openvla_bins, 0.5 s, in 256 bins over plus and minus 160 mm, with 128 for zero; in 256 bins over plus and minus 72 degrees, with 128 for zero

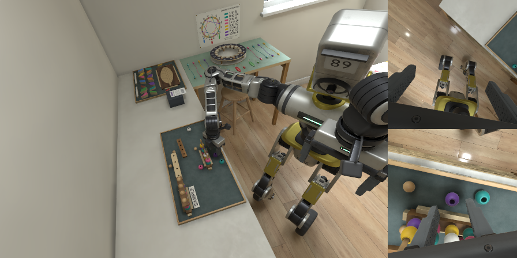R 112 113 1020, 15 68 72, 64 49 -59, 42. L 308 97 435, 15 68 72, -67 -47 58, 110. Base. Camera 891, -15 -68 -72

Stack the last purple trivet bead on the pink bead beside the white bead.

132 146 147 128 128 128 98 128 128 128 128 128 128 255 128 128 128
